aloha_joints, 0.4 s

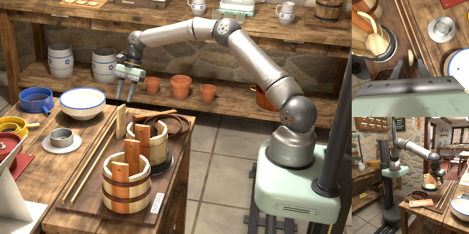R joints 44 61 40 61 -8 69 -92, 673 -193 178, 12 44 -89, 96 -27 0, 39. Torso joints 501. Base. Camera 187 1356 1042, 15 -85 -50, -98 -20 4
[0.772, 1.056, 0.697, 1.066, -0.131, 1.197, -1.612, 0.35, 0.501, 0.000, 0.000, 0.000]

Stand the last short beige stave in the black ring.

[0.768, 1.062, 0.694, 1.067, -0.133, 1.188, -1.609, 0.35, 0.501, 0.000, 0.000, 0.000]
